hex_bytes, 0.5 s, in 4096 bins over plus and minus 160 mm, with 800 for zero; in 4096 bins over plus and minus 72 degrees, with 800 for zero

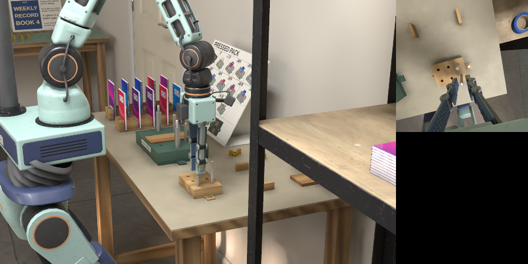R -2 575 1462, 0 100 -1, 38 -1 -93, 24. Camera 662, 0 32 95, 100 0 0

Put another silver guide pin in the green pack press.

8097FD806800800800FFF
